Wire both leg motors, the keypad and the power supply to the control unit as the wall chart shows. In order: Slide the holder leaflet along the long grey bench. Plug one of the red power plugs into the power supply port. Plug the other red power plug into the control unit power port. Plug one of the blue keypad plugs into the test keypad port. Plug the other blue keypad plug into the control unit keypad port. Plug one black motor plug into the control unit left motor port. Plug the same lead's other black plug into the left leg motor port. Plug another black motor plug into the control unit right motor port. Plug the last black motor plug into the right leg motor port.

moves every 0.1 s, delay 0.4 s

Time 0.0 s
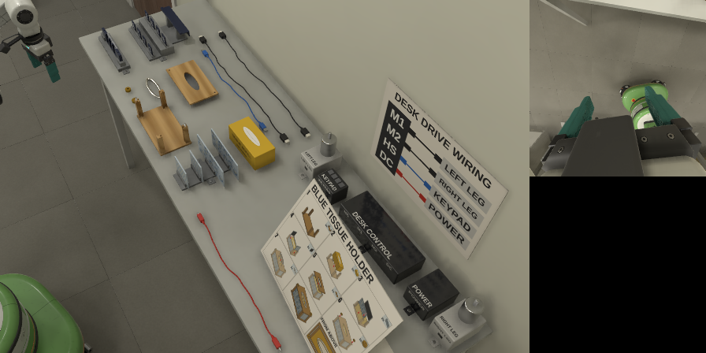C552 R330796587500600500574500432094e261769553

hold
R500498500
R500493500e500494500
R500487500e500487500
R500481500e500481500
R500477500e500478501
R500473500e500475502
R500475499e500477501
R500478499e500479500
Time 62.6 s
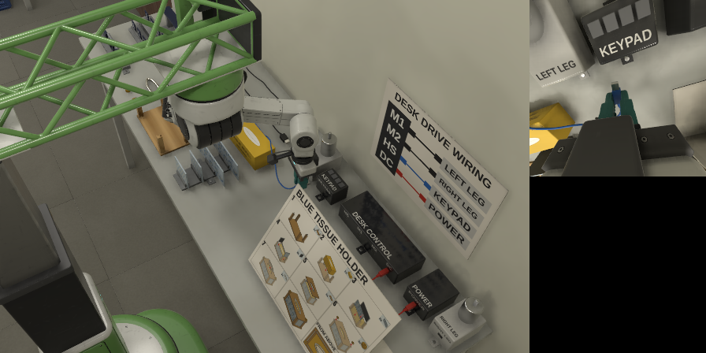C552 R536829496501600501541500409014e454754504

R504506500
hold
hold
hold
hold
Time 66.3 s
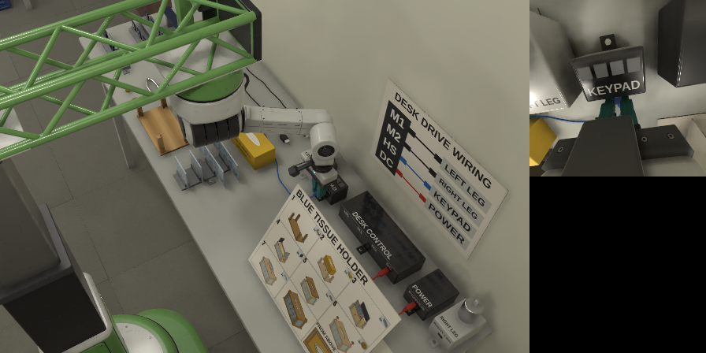C552 R547835495502600500550500414014e465759501

hold
hold
R500500500
hold
hold
hold
R500500500500500500512
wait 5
R499498499
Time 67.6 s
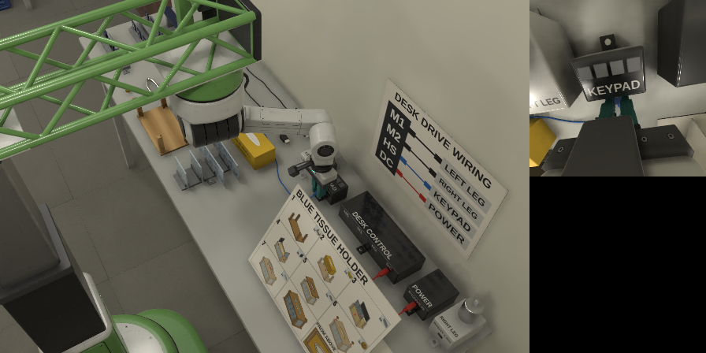C552 R547835495502600500550499414018e465759501

R498494499
R497490500500500501500
R494484501500499501500
R490480502500497500507
R482479506500493500500
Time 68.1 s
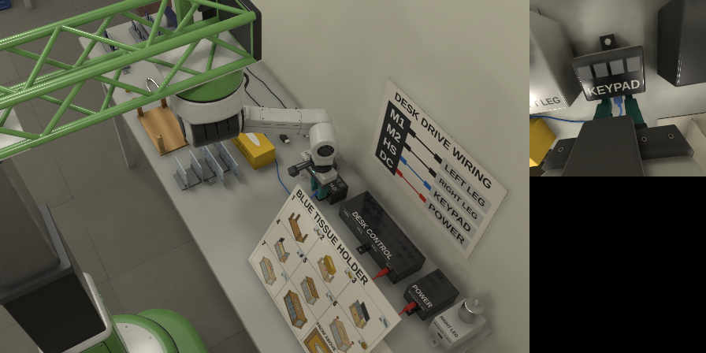C552 R547834495502600500550499414026e464759501

R474481511500489501500
R465485517500485501500
R460489522500482500500
R461492527500481500500
R464495531500481501500
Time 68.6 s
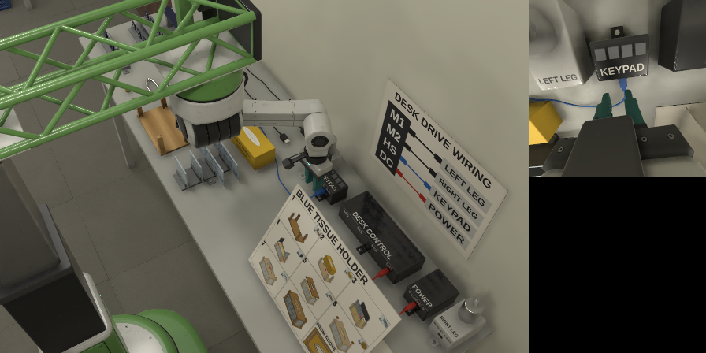C552 R538823499501600501560500420028e456756502

R468497536499480501500
R472499540499480500500
R475500544500480500500
R479500546500480501500e495495502
R483500547500481501500e501494507
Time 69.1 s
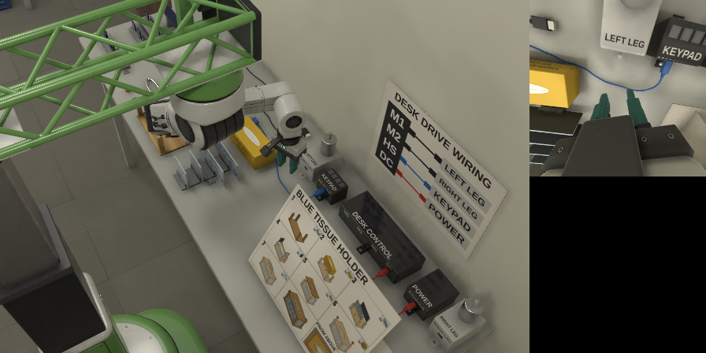C552 R520820513500600501582500443033e439753497

R486500548500481500500e506495509
R487500549500480500500
R488500549500480500500
R489500549501481500500
R489500550501481500500
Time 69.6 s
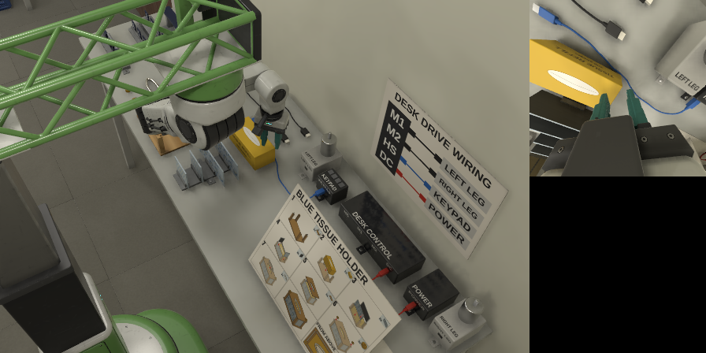C552 R510821537500600500597500476033e437751498

R489500550501480500500e519489520
R490501548500481500500e521486521
R491500543500483500500
R492500536501486500500
R494500526501490501500
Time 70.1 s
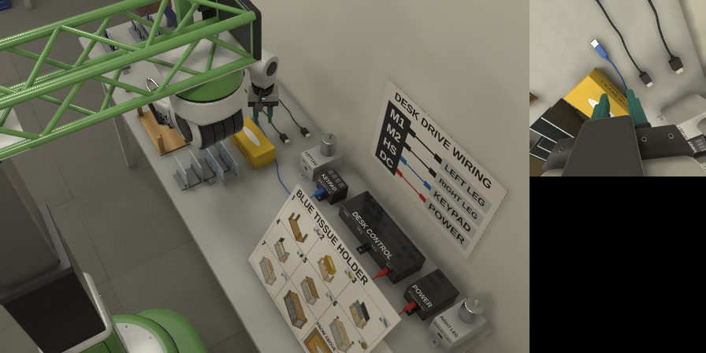C552 R503821566500600499599500516033e446747506

R497500517501493501500
R499500508
hold
hold
hold
